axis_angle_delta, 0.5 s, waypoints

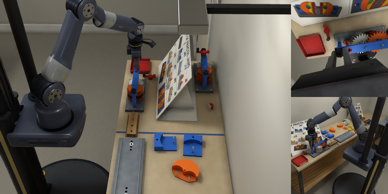R 405 349 924, 0 0 -100, 10 -100 0, 23. Base. Camera 527 -1120 2022, -4 75 -67, 100 4 -2

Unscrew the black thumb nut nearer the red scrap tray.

position: 0.0 0.0 0.0; rotation: 0.00 0.00 1.00 23.3; gripper: 3.8
base: 0.0 0.0 0.0
